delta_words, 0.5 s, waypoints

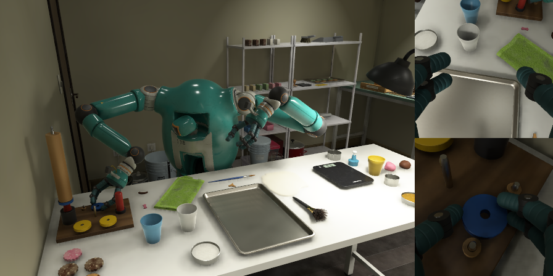R -429 617 1045, -53 59 -61, -81 -16 56, 38, tips 0 -30 145, 12 21 145, -12 31 147. L 91 386 1064, -71 61 -36, -44 1 90, 65, tips 0 42 145, 12 -40 146, -12 -40 146. Base. Camera 652, -1 33 94, 100 3 0

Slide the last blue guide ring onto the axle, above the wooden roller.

R left 3 up 38 away 1 tipaway 1 close 11t500501500i500506501m500495499 L left 1 open 1t500500500i500500500m500500500 B500500500
